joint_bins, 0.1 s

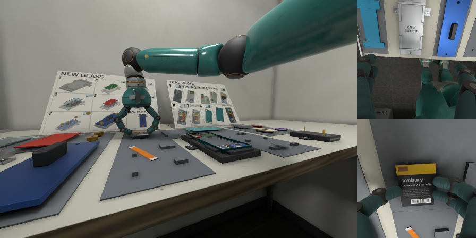R joints 115 39 -69 72 -91 97 -32, 593 -55 13, 0 -4 -100, 0 -100 4, 47, tips 0 -32 132, 12 33 135, -12 33 135. L joints 138 86 -67 119 -53 107 -18, 366 217 215, 0 0 -100, 0 -100 0, 126, tips 0 75 145, 12 -74 147, -12 -74 147. Torso joints 366. Base. Camera 178 -33 92, 93 -36 -8, -36 -93 0

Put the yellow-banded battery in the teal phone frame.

130 128 129 128 129 130 128 66 128 128 128 128 129 128 128 129 128 128 128 128 128 128 128 128 255 128 128 128 128 128 128 128 128 128 128 128 128 128
